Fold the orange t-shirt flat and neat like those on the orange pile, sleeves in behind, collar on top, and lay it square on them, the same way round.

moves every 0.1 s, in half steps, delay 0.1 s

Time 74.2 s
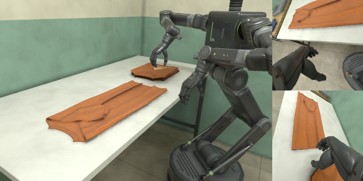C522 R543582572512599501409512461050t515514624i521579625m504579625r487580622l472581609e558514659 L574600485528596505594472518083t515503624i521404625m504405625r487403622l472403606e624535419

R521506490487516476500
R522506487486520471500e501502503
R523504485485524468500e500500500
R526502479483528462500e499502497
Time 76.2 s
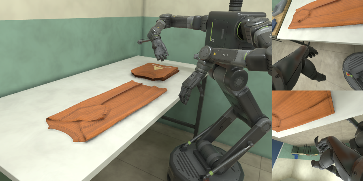C522 R530555540485484402542588479050t515514624i521579625m504579625r487580622l472581609e559521661 L574600485528596505594472518083t515503624i521404625m504405625r487403622l472403606e624535419

R393484527472566417500e502512501
R395494535469564418500e502512501
R401504542468564420500e502512501
R410514547471562423500e502512501
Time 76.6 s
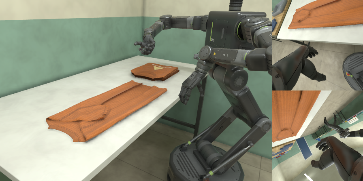C522 R505551546432493427564544437050t515514624i521579625m504579625r487580622l472581609e559522661 L574600485528596505594472518083t515503624i521404625m504405625r487403622l472403606e624535419

R425524548473556429500e499512497
R435530546474554431500
R449538544477550435500
R462542541480548437500e499512497
